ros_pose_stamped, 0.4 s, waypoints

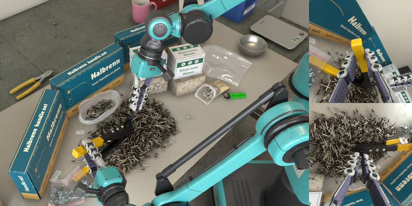R 649 -45 127, 22 27 -94, 81 49 33, 8. L 783 111 105, 49 -86 -14, -23 -27 93, 21. Camera 631 619 870, -4 -67 -74, -100 1 4
right_pose: {position: {x: 0.6494, y: -0.0450, z: 0.1273}, orientation: {x: 0.474, y: 0.863, z: 0.173, w: 0.033}}
right_gripper: {position: 0.0077}
left_pose: {position: {x: 0.7832, y: 0.1109, z: 0.1052}, orientation: {x: 0.750, y: 0.066, z: 0.272, w: 0.599}}
left_gripper: {position: 0.0212}

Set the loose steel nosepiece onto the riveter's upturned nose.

right_pose: {position: {x: 0.6557, y: -0.0455, z: 0.1270}, orientation: {x: 0.471, y: 0.864, z: 0.177, w: 0.036}}
right_gripper: {position: 0.0000}
left_pose: {position: {x: 0.7832, y: 0.1112, z: 0.1052}, orientation: {x: 0.750, y: 0.066, z: 0.273, w: 0.598}}
left_gripper: {position: 0.0000}
